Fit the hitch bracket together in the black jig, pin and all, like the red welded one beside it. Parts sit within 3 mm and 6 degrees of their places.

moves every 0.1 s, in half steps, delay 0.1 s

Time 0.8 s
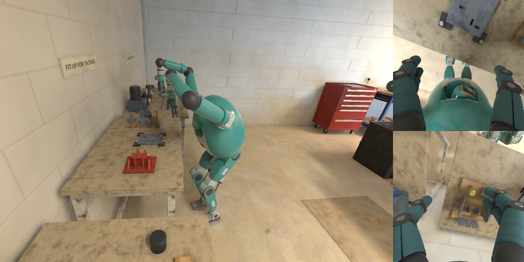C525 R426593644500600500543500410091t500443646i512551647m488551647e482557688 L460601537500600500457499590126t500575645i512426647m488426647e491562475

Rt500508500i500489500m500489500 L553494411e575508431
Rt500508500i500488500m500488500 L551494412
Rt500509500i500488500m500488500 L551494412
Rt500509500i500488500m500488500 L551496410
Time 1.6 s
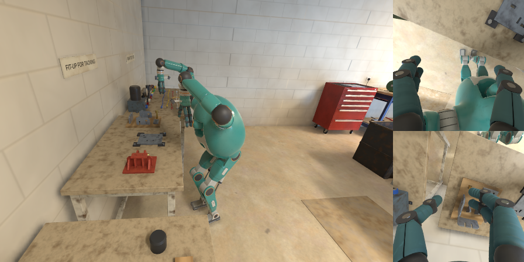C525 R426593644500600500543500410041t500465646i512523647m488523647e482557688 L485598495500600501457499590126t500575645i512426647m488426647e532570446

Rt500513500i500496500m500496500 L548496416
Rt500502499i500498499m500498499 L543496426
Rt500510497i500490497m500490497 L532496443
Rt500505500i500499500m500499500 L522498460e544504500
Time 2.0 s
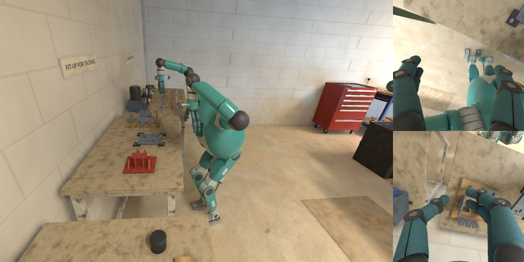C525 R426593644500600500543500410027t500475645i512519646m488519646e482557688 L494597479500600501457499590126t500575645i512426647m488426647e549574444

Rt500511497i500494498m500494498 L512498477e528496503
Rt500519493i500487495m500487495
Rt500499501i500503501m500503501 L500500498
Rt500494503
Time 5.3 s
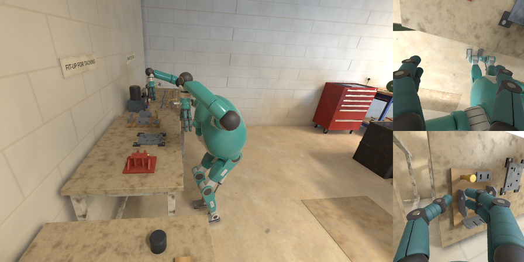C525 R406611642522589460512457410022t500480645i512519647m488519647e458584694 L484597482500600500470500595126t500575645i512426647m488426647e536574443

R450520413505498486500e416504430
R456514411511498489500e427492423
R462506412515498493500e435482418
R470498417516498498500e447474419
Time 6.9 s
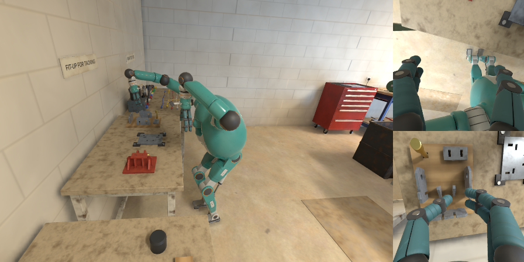C525 R390609602527595487510484402022t500480645i512519647m488519647e433571653 L484597482500600500470500595126t500575645i512426647m488426647e536574443

R500524500
R500538502
R498544502502500500500
R500540500
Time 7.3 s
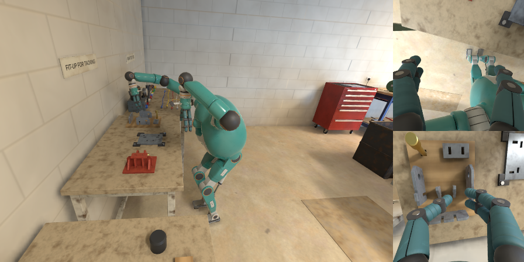C525 R390617603527595488510485402022t500480645i512519647m488519647e432574654 L484597482500600500470500595126t500575645i512426647m488426647e536574443

R500528498
R500514500
hold
hold
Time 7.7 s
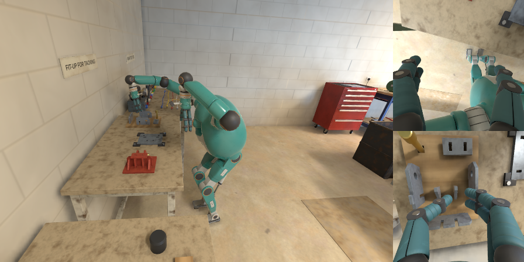C525 R390621602527595488510485402022t500480645i512519647m488519647e432576655 L484597482500600500470500595126t500575645i512426647m488426647e536574443

R500514500
R502530498498500500500t500505499i500496499m500496499
R502550498t500502500i500498500m500498500
R502564500t500507498i500495499m500495499e501518514
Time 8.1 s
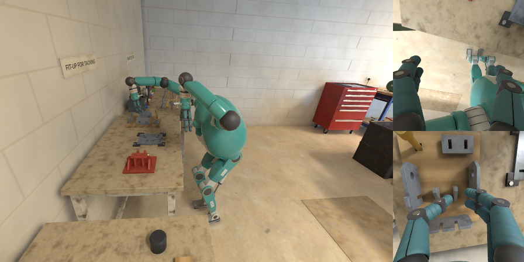C525 R390625602527595487510484402019t500482645i512518646m488518646e431577656 L484597482500600500470500595126t500575645i512426647m488426647e536574443

R502564500t500499500i500501500m500501500
R500556500i500501500m500501500
R500542500t500497501
R500530500
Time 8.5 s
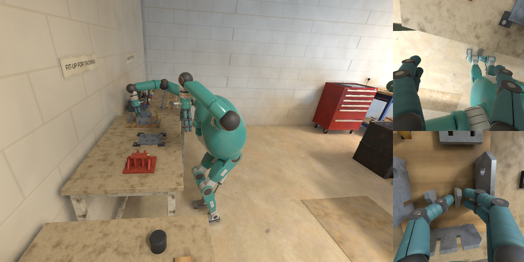C525 R390639602527595487510484402018t500482645i512517646m488517646e431582658 L484597482500600500470500595126t500575645i512426647m488426647e536574443

R500514500
hold
hold
Rt500504500i500496500m500496500
R500500500
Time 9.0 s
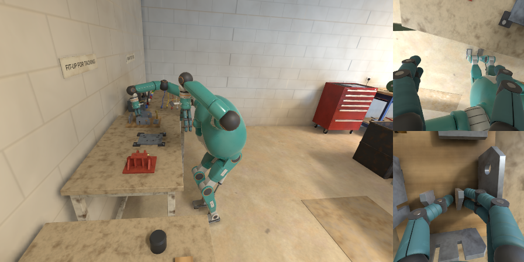C525 R390641602527595487510484402018t500482645i512517646m488517646e430583658 L484597482500600500470500595126t500575645i512426647m488426647e536574443

Rt500504500i500496500m500496500
Rt500504500i500496500m500496500
Rt500504500i500496500m500496500
Rt500504500i500496500m500496500
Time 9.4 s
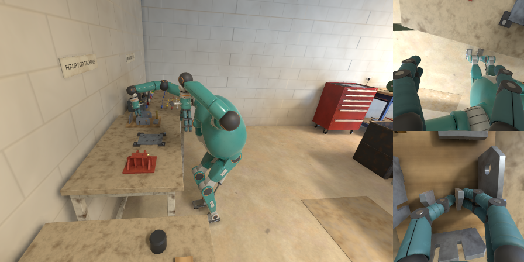C525 R390641602527595487510484402008t500487645i512513646m488513646e430583658 L484597482500600500470500595126t500575645i512426647m488426647e536574443

Rt500504500i500496500m500496500
Rt500505498i500496499m500497499
Rt500517491i500487494m500487494
Rt500527483i500479489m500479489
Rt500530481i500476487m500476487
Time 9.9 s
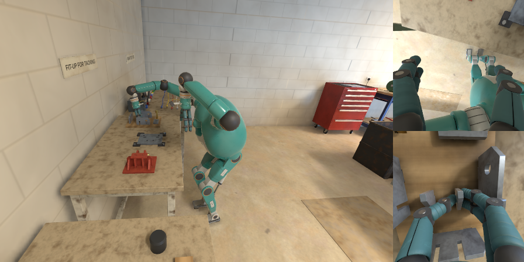C525 R390641602527595487510484402003t500490645i512510646m488510646e430583658 L484597482500600500470500595126t500575645i512426647m488426647e536574443

Rt500529481i500476487m500476487
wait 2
R500484500t500528482
R500468500
R500446500
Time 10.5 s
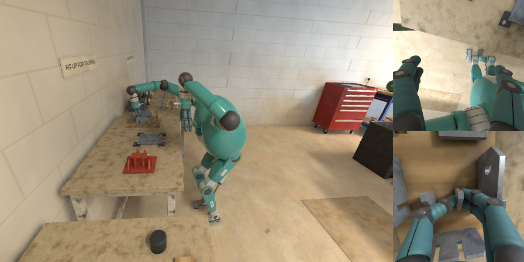C525 R390640602527595487510484402001t500491644i512510646m488510646e430583658 L484597482500600500470500595126t500575645i512426647m488426647e536574443

R502428498e507472493
R507412491500506500500e507460487
R514412481500514500500e511460489
R525440470500526500500
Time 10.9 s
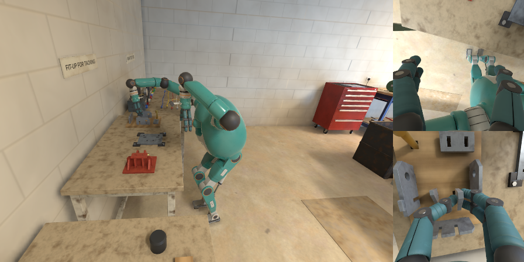C525 R391625601527595487508484402001t500491644i512510646m488510646e432577657 L484597482500600500470500595126t500575645i512426647m488426647e536574443

R534474461500534498500
R536492457500536498500
R538498457500536500500
R538500455500538500500
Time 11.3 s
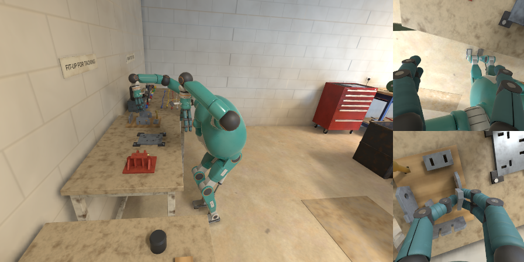C525 R397617593524595481486484402001t500491644i512510646m488510646e434572658 L484597482500600500470500595126t500575645i512426647m488426647e536574443

R538500455500538500500e509484507
R538500455500538498500e510482503
R536498457500538498500e508482499
R536500457500538500500
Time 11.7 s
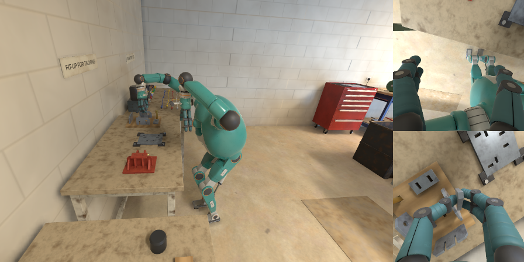C525 R407617582517595475455485412001t500491644i512510646m488510646e436568659 L484597482500600500470500595126t500575645i512426647m488426647e536574443

R538498455500538500500
R538500455500538500500
R538500455500536500500
R538498455500536498500
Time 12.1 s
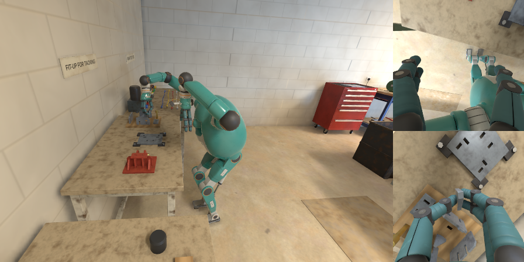C525 R415617572509596472432485428001t500491644i512510646m488510646e437565657 L484597482500600500470500595126t500575645i512426647m488426647e536574443

R536498457500538498500e508472479
R538498455500538500500
R538498455500538500500
R538500455500538500500
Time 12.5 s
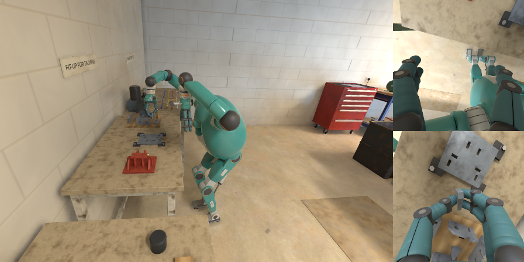C525 R422617564502596471417486446001t500491644i512510646m488510646e439560653 L484597482500600500470500595126t500575645i512426647m488426647e536574443

R538500455500538500500
R538500455500538500500
R536502455498538500500
R534526459498534498500e498492454
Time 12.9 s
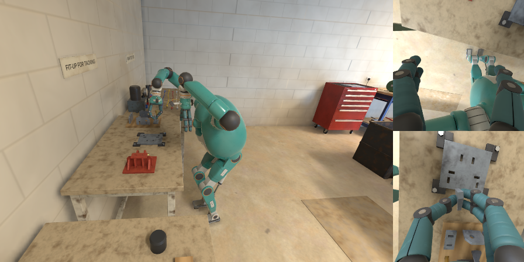C525 R431617553493596472404485476001t500491644i512510646m488510646e441553642 L484597482500600500470500595126t500575645i512426647m488426647e536574443

R529554465500530498500e491504451
R518574480500518500500e488512461
R507576493e486518477
R502562500e485520487
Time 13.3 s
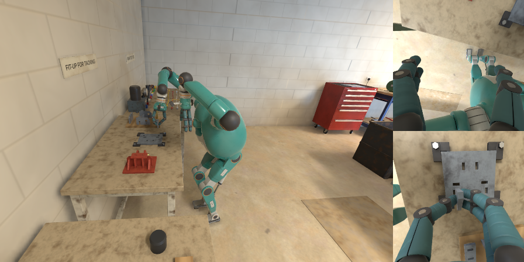C525 R436630546488596473401486493001t500491644i512510646m488510646e438555634 L484597482500600500470500595126t500575645i512426647m488426647e536574443

R502542502e491512491
R500520502
hold
hold
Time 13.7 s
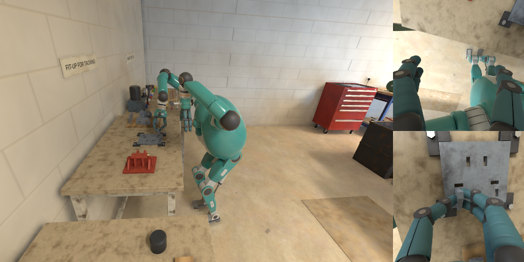C525 R436637547488596473401486493001t500491644i512510646m488510646e437556632 L484597482500600500470500595126t500575645i512426647m488426647e536574443

R500500500
R500504500502502500500
R500508500
R500510500t500527483i500475486m500475486
R500510502
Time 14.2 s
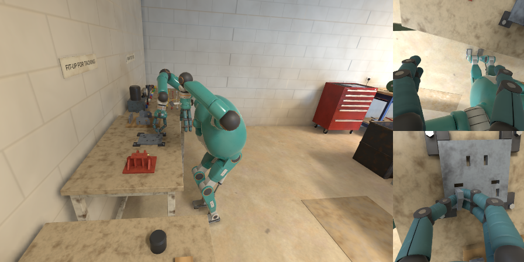C525 R436639547488596474401486494001t500491644i512510646m488510646e437557631 L484597482500600500470500595126t500575645i512426647m488426647e536574443

R500510502502502500500
R500510500
R500510498500500500500
R500510500
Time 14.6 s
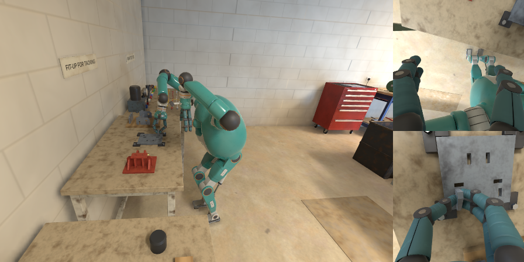C525 R436641547488596475401486494001t500491644i512510646m488509646e436557630 L484597482500600500470500595126t500575645i512426647m488426647e536574443

R500510502
R500508500
hold
R500502500
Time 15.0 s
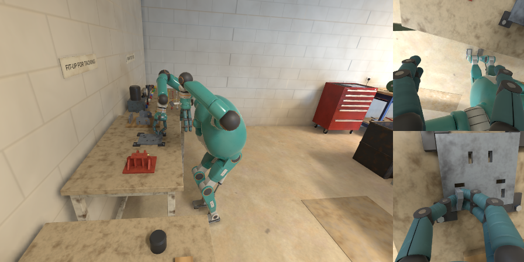C525 R436643547488596474401486494001t500491644i512510646m488509646e436558630 L484597482500600500470500595126t500575645i512426647m488426647e536574443

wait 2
Rt500515493i500487494m500487494
Rt500500501i500499500m500499500
Rt500498500i500501500m500501500
Rt500497500i500502500m500502500
Rt500497499i500503499m500503499
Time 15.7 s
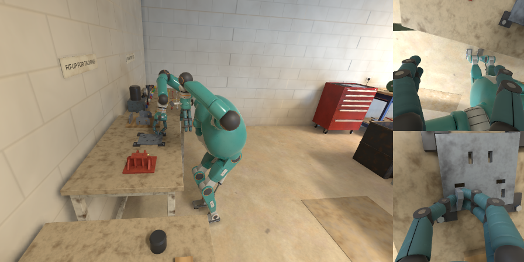C525 R436643547488596474401486494006t500488645i512512646m488512646e436558630 L484597482500600500470500595126t500575645i512426647m488426647e536574443

hold
Rm500502500
Rt500498501i500501501
R500490500t500498501i500501501m500501501
R500476500t500498501i500501501m500501501
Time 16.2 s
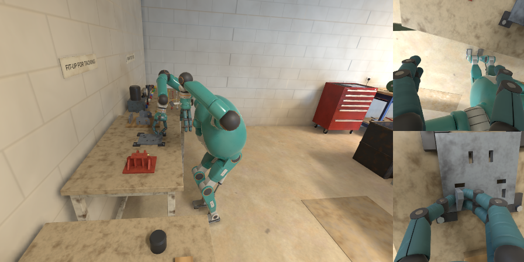C525 R436643547488596474401486494011t500486645i512514646m488514646e436558630 L484597482500600500470500595126t500575645i512426647m488426647e536574443

R500454500
R500432500t500499500i500501500m500501500
R496420504500496500500t500497500i500502500m500502500e518476522
R489416515502490498500e517480532
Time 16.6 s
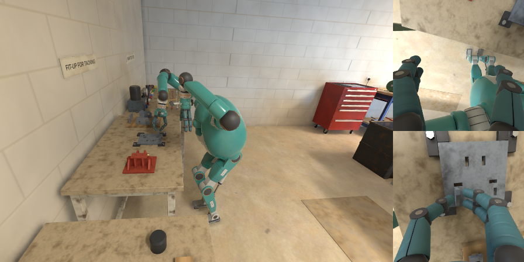C525 R436631547488596474401486494014t500484645i512515646m488515647e439554634 L484597482500600500470500595126t500575645i512426647m488426647e536574443

R479434530504480496500e506496539
R468468543507470495500
R461496551507466493500
R459504552507464493500
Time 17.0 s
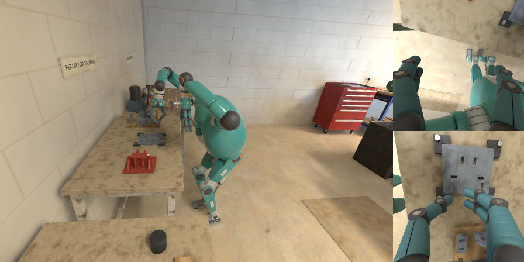C525 R432620553493597476403488479018t500482645i512517646m488517647e439555641 L484597482500600500470500595126t500575645i512426647m488426647e536574443

R461502553509462493500
R463500553509462493500
R461500553509464495500e496518522
R461502553509464495500e496514516
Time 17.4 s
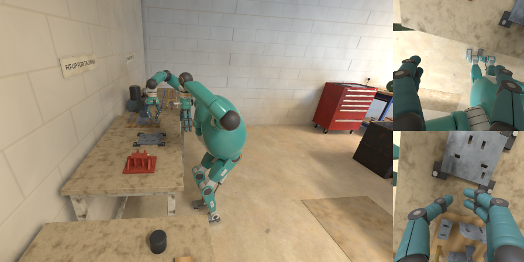C525 R424621565505598481412496453018t500482645i512517646m488517647e436562649 L484597482500600500470500595126t500575645i512426647m488426647e536574443

R463502553509462493500e495516512
R461502553507462493500
R461502553507464495500
R461500551509464495500
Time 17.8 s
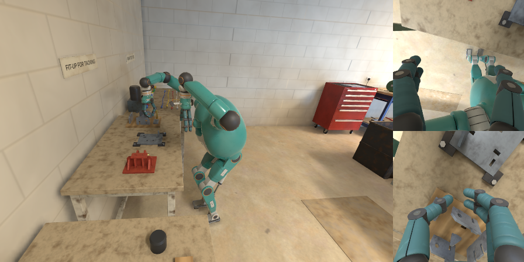C525 R415621577515598489428503430018t500482645i512517646m488517647e435566652 L484597482500600500470500595126t500575645i512426647m488426647e536574443

R463502551509464495500
R463502551509462495500
R461502553509462493500e495508493
R461502551509464493500e495506491
